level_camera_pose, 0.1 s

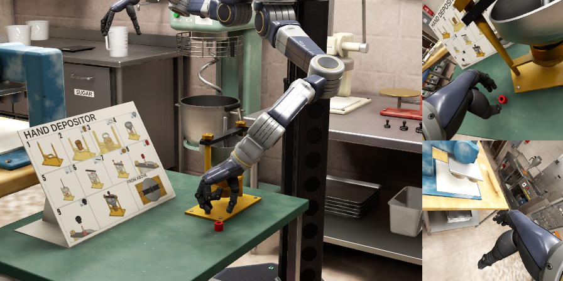R -311 222 2275, 0 100 0, -97 0 -25, 96, tips 15 -12 123, 21 106 124, 4 106 125, -13 107 122, -28 104 102. L 21 577 1505, -1 100 1, 97 1 -23, 37, tips 15 -21 124, 24 -72 125, 7 -73 126, -10 -40 66, -21 -39 59. Base. Camera 1419, 0 26 97, 100 0 0
R422555819500600500403500475096t500500500i500500500m500500500r500500500l500500500 L505644626499600501597501477037t500500500i500500500m500500500r500500500l500500500 B500500500

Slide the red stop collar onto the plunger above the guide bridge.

L505648626499600500597501478037
